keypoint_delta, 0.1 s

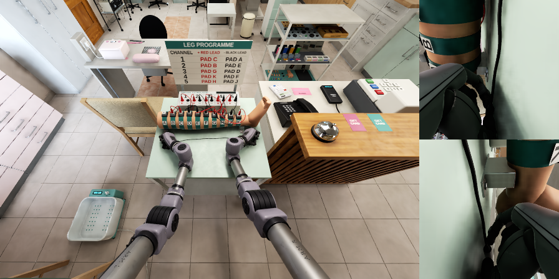R 287 745 433, 80 60 -1, 17 -21 96, 9, tips 15 30 108, 22 63 110, 5 44 74, -11 40 66, -27 38 60. L -285 747 408, -80 60 4, 9 18 -98, 1, tips 16 -34 106, 22 -56 106, 5 -43 72, -11 -40 64, -27 -37 58. Base. Head 0 60. Camera 1571, 0 87 50, 100 0 0

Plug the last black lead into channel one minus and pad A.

R500502499499500496501498504t502500500i500501500m500500501r500501500l500500499 L499501502501501494499498505t500504503i501493504m500500503r500500502l500500502 E501500
